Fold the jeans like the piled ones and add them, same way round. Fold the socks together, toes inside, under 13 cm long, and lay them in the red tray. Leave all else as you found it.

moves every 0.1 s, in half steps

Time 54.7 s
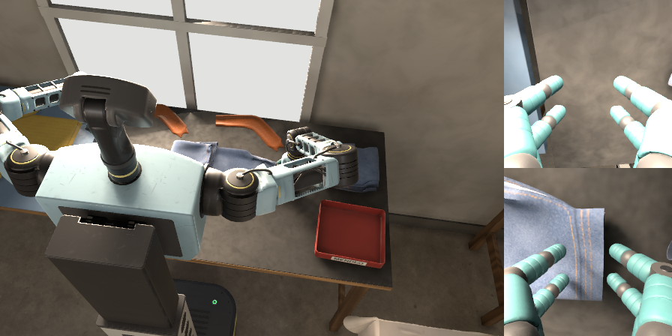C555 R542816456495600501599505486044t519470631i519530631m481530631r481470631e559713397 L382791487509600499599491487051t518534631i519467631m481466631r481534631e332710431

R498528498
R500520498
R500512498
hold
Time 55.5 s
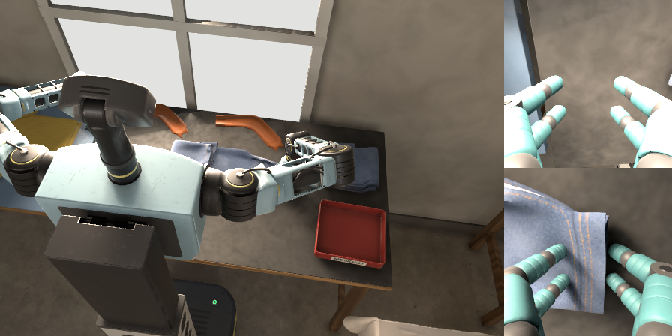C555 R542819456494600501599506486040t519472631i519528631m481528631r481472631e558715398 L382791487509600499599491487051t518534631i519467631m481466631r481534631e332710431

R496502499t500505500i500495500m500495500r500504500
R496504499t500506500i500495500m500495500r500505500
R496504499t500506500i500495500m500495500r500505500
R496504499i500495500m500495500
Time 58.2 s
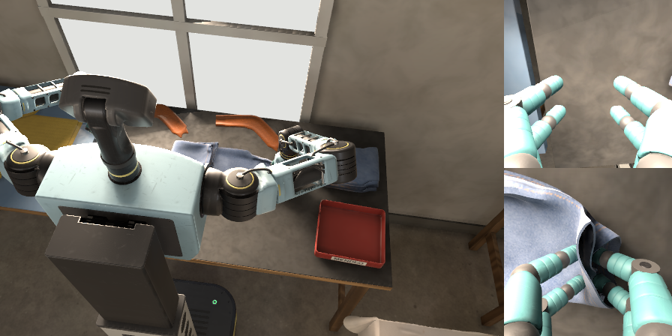C555 R536814457496600501599504486001t519488628i519505627m481512631r481491627e558713399 L382791487509600499599491487051t518534631i519467631m481466631r481534631e332710431

R480446501498500498500
R478446501498500498500
R474444502
R472446502500500498500
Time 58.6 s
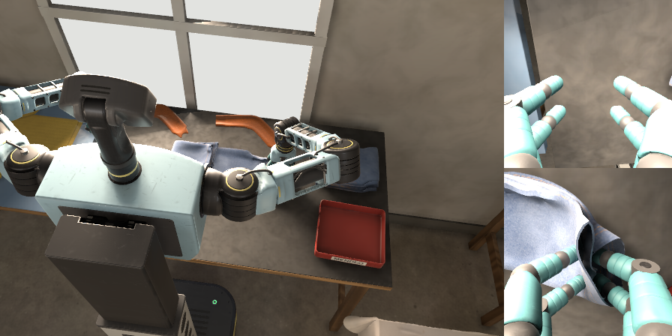C555 R532804458497600501599503486001t519488628i519505627m481512631r481491627e560709397 L382791487509600499599491487051t518534631i519467631m481466631r481534631e332710431

R468448502499500496500
R466450503499500496500
R464452503497500496500
R464454503497500496500
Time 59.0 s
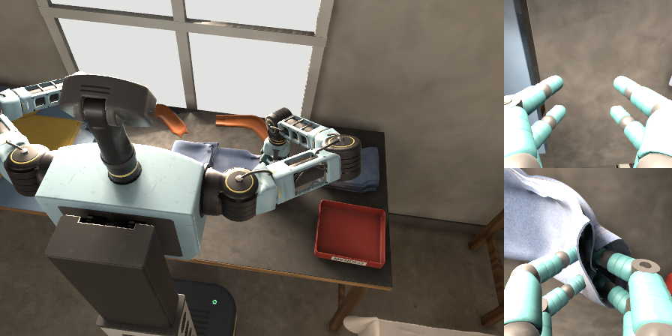C555 R527796458500600500599500486001t519488628i519505627m481512631r481491627e560706398 L382791487509600499599491487051t518534631i519467631m481466631r481534631e332710431

R462456503497500496500
R460456504499500496500
R458458504499500494500
R456460504
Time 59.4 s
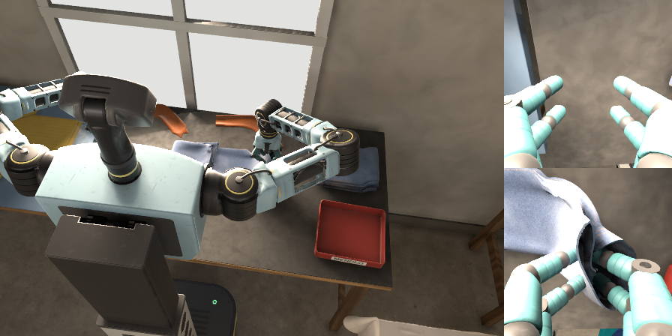C555 R520789459503600500599497486001t519488628i519505627m481512631r481491627e559704400 L382791487509600499599491487051t518534631i519467631m481466631r481534631e332710431

R458466504499500496500e484484530
R462470503499500496500
R470478502
R478484501
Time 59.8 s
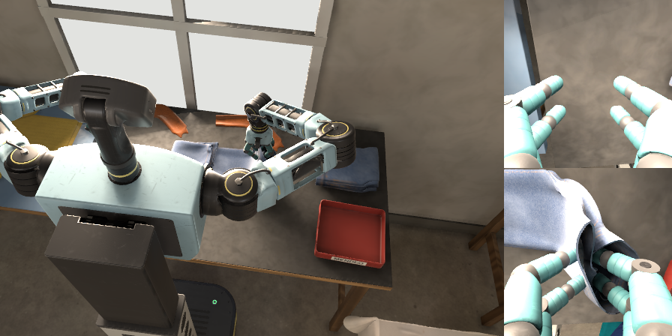C555 R514784460505600500599495486001t519488628i519505627m481512631r481491627e556702404 L382791487509600499599491487051t518534631i519467631m481466631r481534631e332710431

Rm500461471
hold
hold
R500498498
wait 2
R494496499500500498500
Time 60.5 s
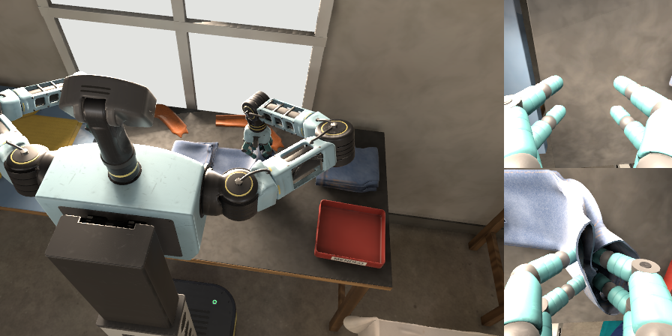C555 R513783461505600500599495486001t519488628i519505627m481512631r481491627e556701405 L382791487509600499599491487051t518534631i519467631m481466631r481534631e332710431

R488492500
R476486501499500496500
R466480503
R456476504499500496500
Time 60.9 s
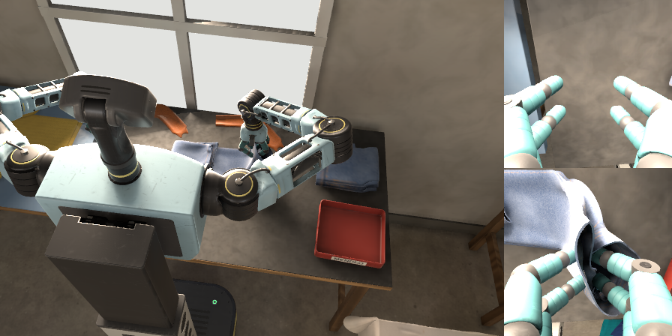C555 R510782461507600499599493486001t519488628i519505627m481512631r481491627e554701407 L382791487509600499599491487051t518534631i519467631m481466631r481534631e332710431

R450474505499500494500
R444478506499500494500
R442482504499500494500
R440488504499500494500r500530480
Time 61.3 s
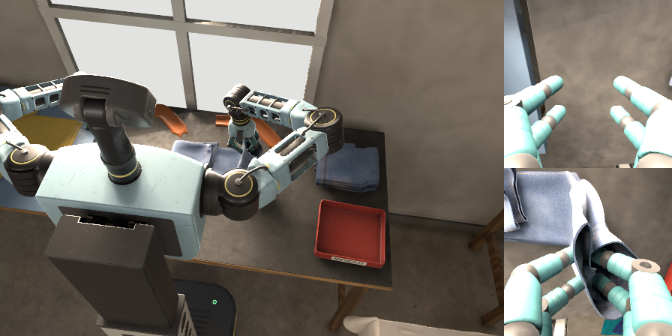C555 R501778462510599499599490486001t519488628i519506627m481512631r481491627e549699414 L382791487509600499599491487051t518534631i519467631m481466631r481534631e332710431

R440492506499500494500
R438496507499500494500
R438500507499500492500
R436504507499500492500
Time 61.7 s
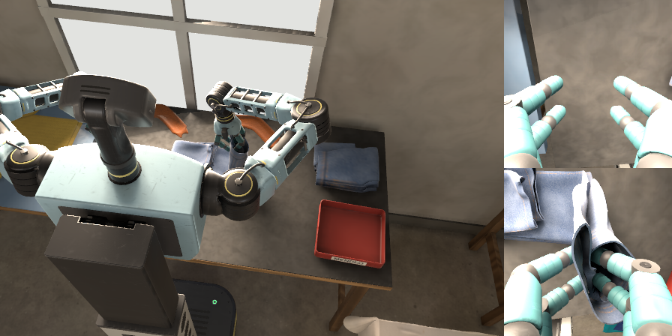C555 R490777464514599498598486486001t519488628i519506627m481512631r481492627e541699421 L382791487509600499599491487051t518534631i519467631m481466631r481534631e332710431

R436506507499500492500
R438506507499500494500e441502539
R440506504499500494500
R442508504499500494500
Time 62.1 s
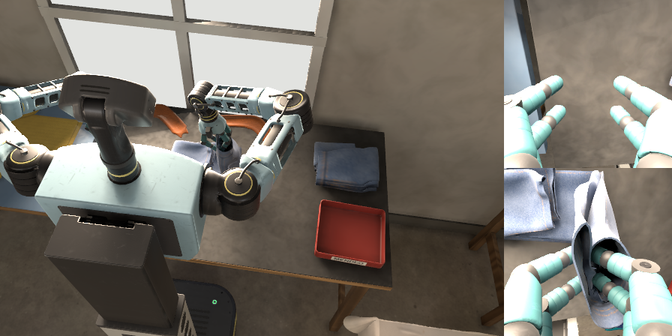C555 R479778465519598497597481487001t519488628i519506627m481512631r481492627e531700428 L382791487509600499599491487051t518534631i519467631m481466631r481534631e332710431

R442512504499500492500
R444518506501500492500
R444522506501500492500
R446528505501500494500
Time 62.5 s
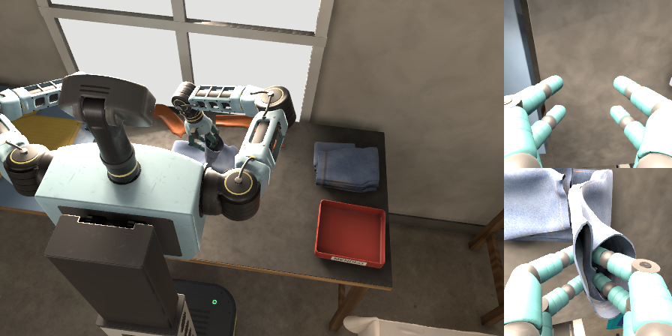C555 R471781466523597496596477487001t519488628i519506627m481512631r481492627e520702433 L382791487509600499599491487051t518534631i519467631m481466631r481534631e332710431

R448532505501498494500
R450536505499498494500
R452538505499500494500
R454540502499500494500
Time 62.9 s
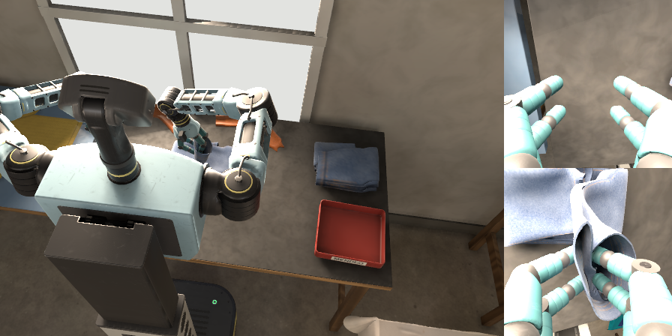C555 R461788468528596495595472487001t519488628i519506627m481512631r481492626e508707436 L382791487509600499599491487051t518534631i519467631m481466631r481534631e332710431

R456540502501500494500
R458542502
R460544504501500496500
R464546503
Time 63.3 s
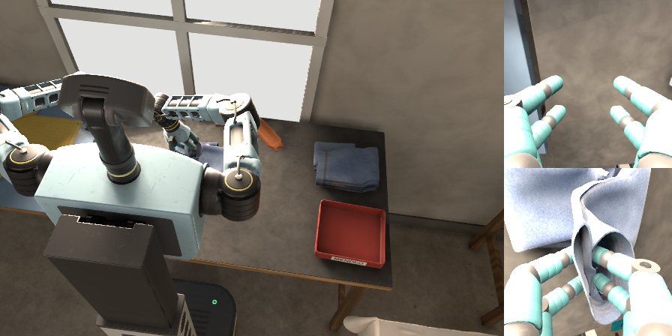C555 R453795469531595495594468487001t519488628i519506628m481512631r481492626e497713436 L382791487509600499599491487051t518534631i519467631m481466631r481534631e332710431

R468548502
R472544502
R478540501
R484532500
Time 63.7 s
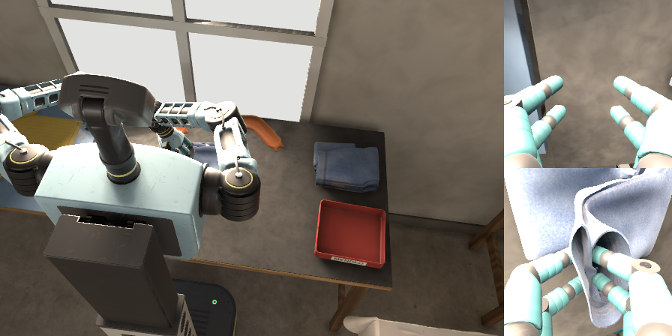C555 R448803469532595495594467487001t519488628i519506628m481512631r481492626e488719434 L382791487509600499599491487051t518534631i519467631m481466631r481534631e332710431

R490522499
R496512499
hold
hold
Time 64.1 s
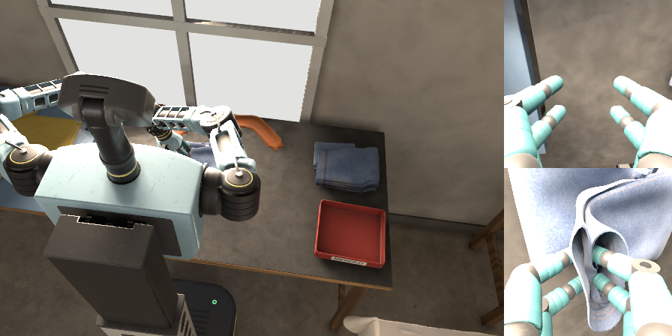C555 R446806470532595495594468487001t519488628i519506628m481512631r481492626e486721433 L382791487509600499599491487051t518534631i519467631m481466631r481534631e332710431

hold
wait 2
R504498497
hold
hold
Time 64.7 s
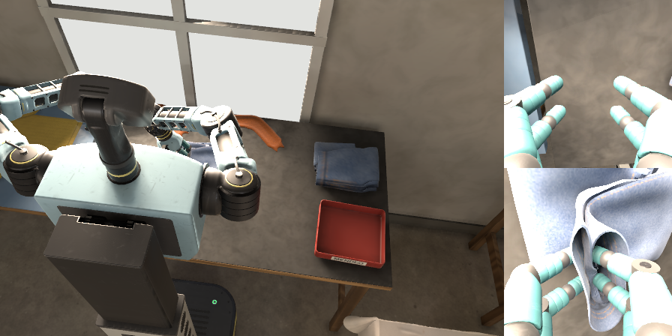C555 R446806470532595495594468487001t519488628i519506628m481512631r481492626e486721433 L382791487509600499599491487051t518534631i519467631m481466631r481534631e332710431

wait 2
R496498499500500502500m500461471r500529481
R490500499501500508500t500514493i500479487m500470481r500520489
R484502500501500510500t500499500i500501499m500493495r500500501
R484502500502500512500t500488502i500517503m500511499r500484504
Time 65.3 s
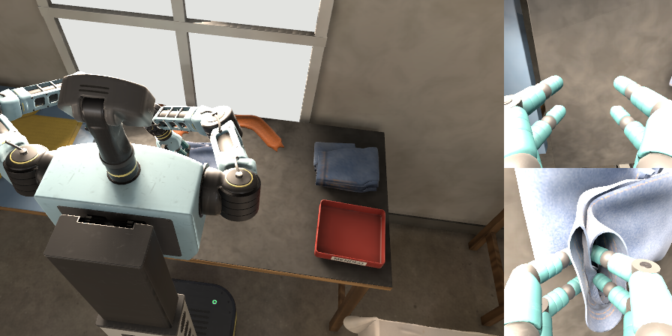C555 R445807470529596496595471487003t519488628i519507628m481513631r481491627e486721433 L382791487509600499599491487051t518534631i519467631m481466631r481534631e332710431

R484502500504500512500t500486503i500520503m500513500r500482504
R484502500504500514500t500488503i500518503m500514501r500483503
R484502500502500514500t500495501i500509501m500507500r500492501
R484502500502500514500t500499500i500503500m500502500r500498500
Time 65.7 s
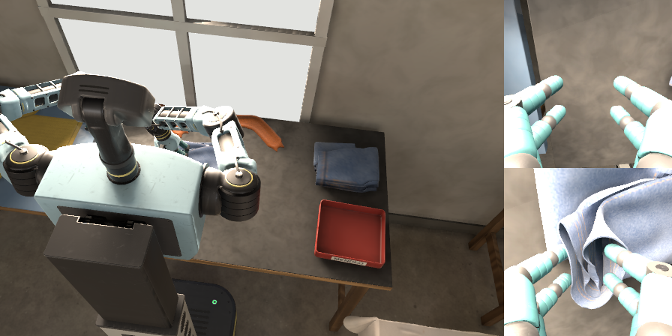C555 R441807470522598497597478487036t519474631i519526631m481526631r481473631e487721433 L382791487509600499599491487051t518534631i519467631m481466631r481534631e332710431

R484502498502500514500t500501500m500499500r500501500
R484502498502500514500i500499500r500502500
R484502500502500512500
R484502500502500512500
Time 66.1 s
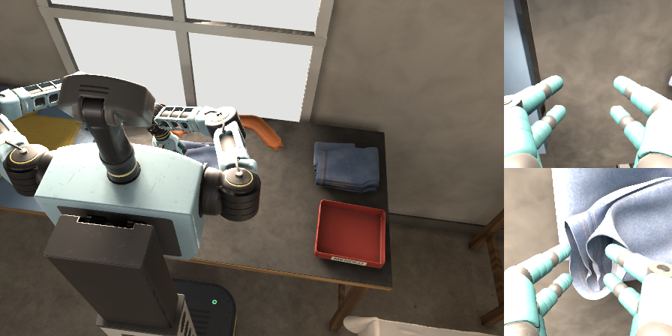C555 R438808471514599498598486487035t519475631i519525631m481525631r481474631e489722433 L382791487509600499599491487051t518534631i519467631m481466631r481534631e332710431

R482502501502500512500
R482502501502500514500
R480502501502500512500
R478504501501500510500
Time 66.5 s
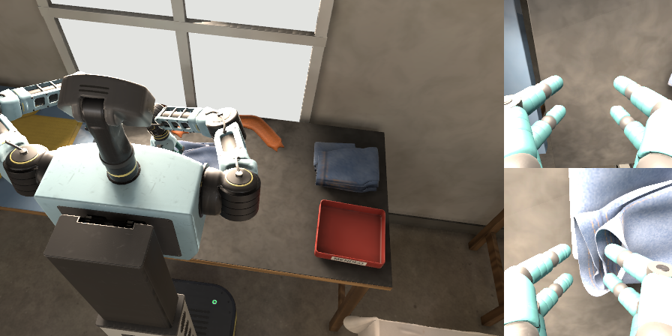C555 R435809471508600499599492487034t519475631i519525631m481525631r481475631e489723433 L382791487509600499599491487051t518534631i519467631m481466631r481534631e332710431

R474504502
R472502502503500506500
R470500502503500506500
R470500500503500506500
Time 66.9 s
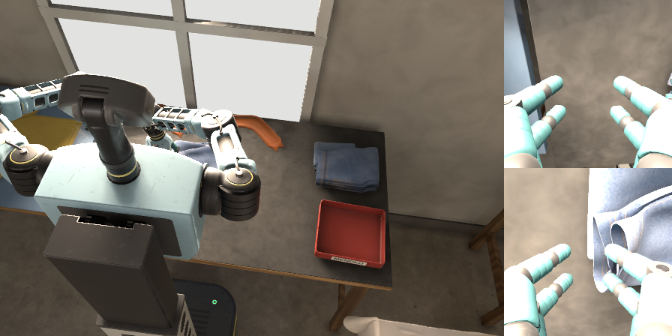C555 R430809472504600499599496487034t519475631i519525631m481525631r481475631e485724432 L382791487509600499599491487051t518534631i519467631m481466631r481534631e332710431

R472498502501500506500
R472498502501500506500
R482498501
hold
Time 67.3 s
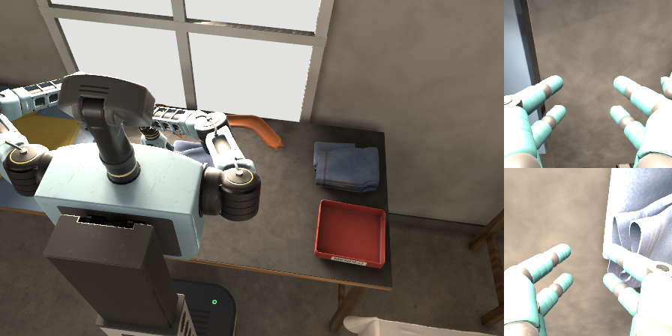C555 R424809473501600500599499487034t519475631i519525631m481525631r481475631e481725430 L382791487509600499599491487051t518534631i519467631m481466631r481534631e332710431

hold
hold
R502498498
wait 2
R497486496t500488500i500512500m500512500r500488500 Lt500508500i500492500m500492500r500508500
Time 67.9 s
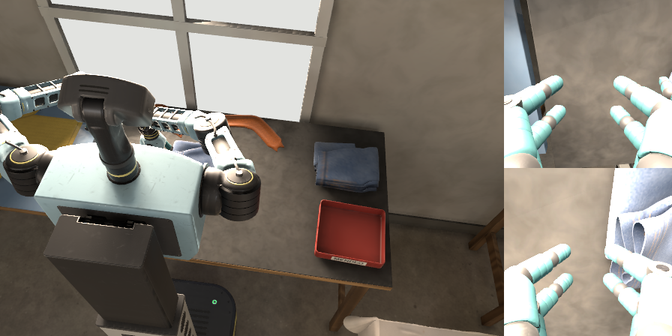C555 R424809473501600500599499486034t519475631i519525631m481525631r481475631e481725430 L382791487509600499599491487051t518534631i519467631m481466631r481534631e332710431

R494474499t500484500i500517500m500516500r500484500
R492454499m500514500 L502498498500500498500
R494440501500500502500i500508500 Lt500502500
R504432499 L504498497499500496500
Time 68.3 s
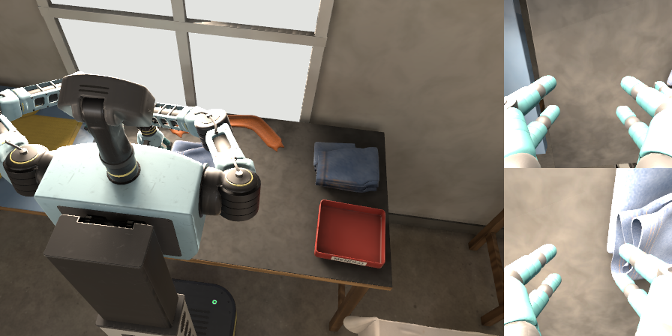C555 R423803473500600500599500486065t519459631i519540631m481540631r481460631e482721432 L382791487510600499599490487066t518542631i519459631m481459631r481541631e332710431

R520432499501500504500r500498500 L506500497499500494500
R548436499501500506500 L512500496499500492500
R578442497501500510500 L518500496499500492500
R603452498500500512500 L523500495499500490500
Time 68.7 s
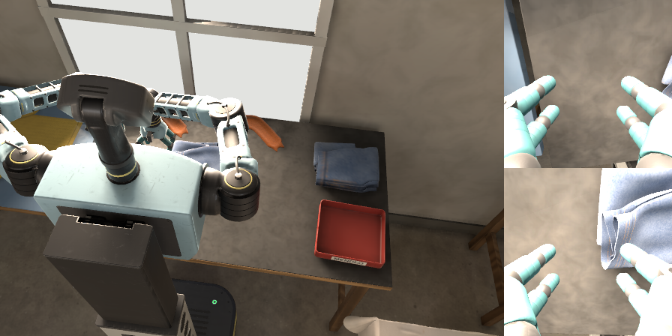C555 R429792473497600501599503487066t519459631i519541631m481541631r481459631e494715435 L384791487514599498598486487067t518542631i519459631m481459631r481542631e332711431

R615462496500500514500 L529500494499500490500
R615476496500500514500 L535500493498500488500
R609488497500500514500 L539502492500500488500
R607498499500500514500 L549502491500500486500
